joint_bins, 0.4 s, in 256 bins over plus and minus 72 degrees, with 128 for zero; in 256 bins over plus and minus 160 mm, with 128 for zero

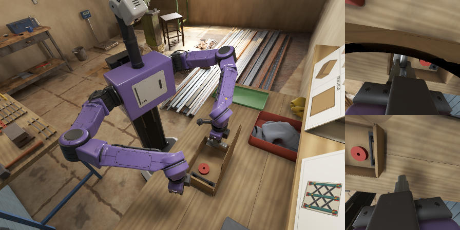R joints 105 39 69 86 -49 -95 36, 565 -200 137, 0 0 -100, 60 -80 0, 0. L joints 106 26 68 91 -48 -91 104, 521 85 123, -1 1 -100, 29 -96 -2, 17. Torso joints 709. Base. Camera 791 -317 815, -60 38 -71, 63 76 -13

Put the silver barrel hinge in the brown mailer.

128 128 128 128 128 128 128 1 112 118 125 114 115 140 123 0 128 128 128 128
